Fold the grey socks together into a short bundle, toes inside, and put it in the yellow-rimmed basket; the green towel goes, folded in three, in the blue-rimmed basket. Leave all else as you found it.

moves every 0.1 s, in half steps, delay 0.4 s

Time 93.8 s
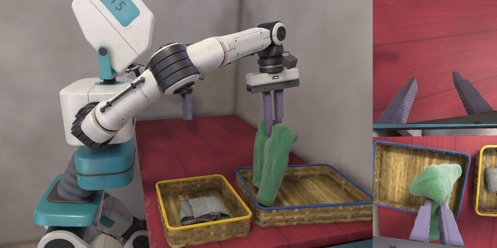C517 R563567433514599501401514491014e494515389 L500592566507595470522469407070e429543618

R556562504500502494500
R558560504500502492500
R560560506500502490500
R560560506500502490500
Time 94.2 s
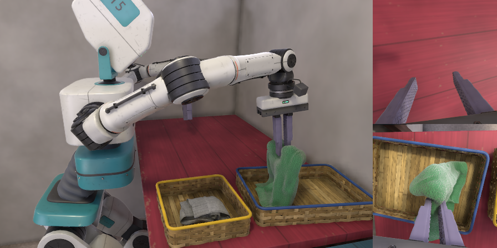C517 R571581434514599500401514491014e498519392 L500592566507595470522469407070e429543618

R560556504500502488500
R554550504500500488500
R546542504500500490500
R540538504500502490500
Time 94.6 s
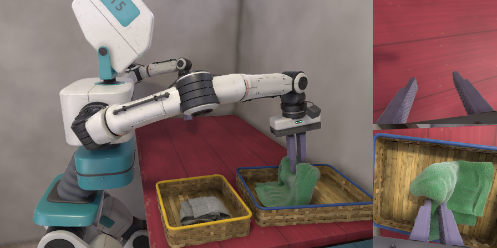C517 R586596435519598500402519491014e506529400 L500592566507595470522469407070e429543618

R536536503500502490500
R534530501500500490500
R528524501500498490540
R522512501500500494540
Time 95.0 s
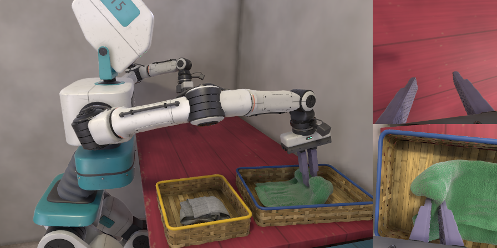C517 R595606435525597501403525491014e509536404 L500592566507595470522469407070e429543618

R516500501500500496540
R514500503500500498540
R514498503500500498540
R512498502500500500522
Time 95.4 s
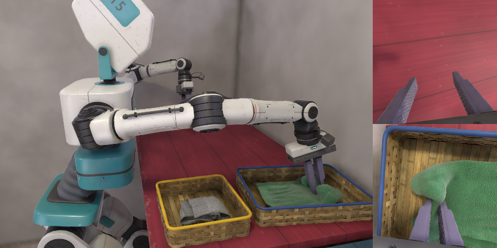C517 R602611436530595501405530491014e512541409 L500592566507595470522469407070e430543618

R512500500
hold
hold
hold
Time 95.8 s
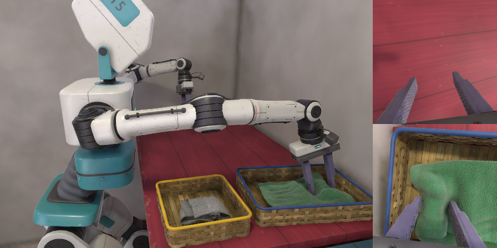C517 R605610436531595501405531491054e512543412 L500592566507595470522469407070e430543618

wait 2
R496484500
R490460500
R482434501
R472416505500500500518
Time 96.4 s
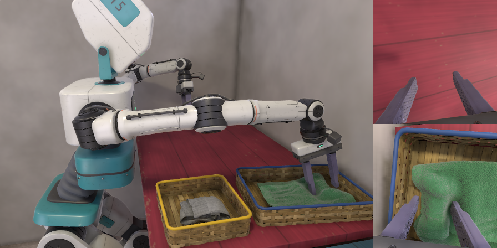C517 R606610436531595501405531491062e513544415 L500592566507595470522469407070e430543618

R453418518500498504500e477438475
R439430536500496506500e479438483
R428454551500496510500
R422476561500494512500
